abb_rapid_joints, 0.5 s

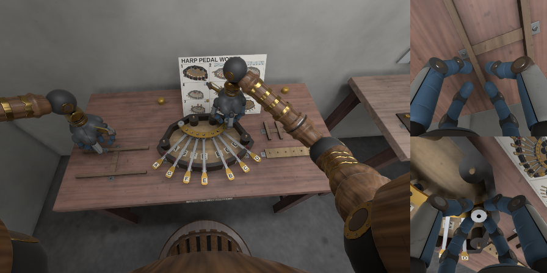R joints 42 46 -75 108 49 -113 142, 622 -146 114, 0 0 -100, -1 -100 0, 33, tips 0 -26 179, 27 0 179, 0 26 179, -26 0 179. L joints 69 94 -121 114 -100 59 -110, 553 423 78, 0 -1 -100, -91 -41 0, 38, tips 0 29 179, 29 0 179, -1 -29 178, -28 0 179. Torso joints 409. Base. Head -4 58. Camera 105 -3 819, 52 -4 -85, -8 -100 0
T_ROB_R: MoveAbsJ [42.3,45.8,-75.4,108.3,48.6,-113.0,142.1], vmax, fine, tool0;
T_ROB_R: g_MoveTo 33.1;
T_ROB_R: Set_thumb [0.0,-26.4,179.0];
T_ROB_R: Set_index [26.5,-0.2,179.2];
T_ROB_R: Set_middle [-0.3,26.3,179.4];
T_ROB_R: Set_ring [-25.8,-0.3,178.8];
T_ROB_L: MoveAbsJ [69.4,93.8,-121.1,113.6,-99.7,59.5,-110.1], vmax, fine, tool0;
T_ROB_L: g_MoveTo 37.9;
T_ROB_L: Set_thumb [0.0,28.9,178.5];
T_ROB_L: Set_index [28.6,-0.1,178.6];
T_ROB_L: Set_middle [-0.7,-28.6,178.4];
T_ROB_L: Set_ring [-28.4,0.0,178.8];
Set_torso [408.9];
Set_base [0.0,0.0,0.0];
Set_head [-4.4,58.1];

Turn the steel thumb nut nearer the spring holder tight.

T_ROB_R: MoveAbsJ [44.7,56.2,-85.3,108.1,58.6,-103.6,103.3], vmax, fine, tool0;
T_ROB_R: g_MoveTo 33.8;
T_ROB_R: Set_thumb [0.0,-26.5,179.0];
T_ROB_R: Set_index [26.5,-0.2,179.3];
T_ROB_R: Set_middle [-0.3,26.5,179.4];
T_ROB_R: Set_ring [-26.0,-0.3,178.8];
T_ROB_L: MoveAbsJ [69.5,93.9,-121.0,113.6,-99.6,59.5,-110.1], vmax, fine, tool0;
T_ROB_L: Set_thumb [0.0,28.3,178.5];
T_ROB_L: Set_index [28.3,-0.8,178.7];
T_ROB_L: Set_middle [-0.1,-28.7,178.1];
T_ROB_L: Set_ring [-28.2,0.7,178.1];
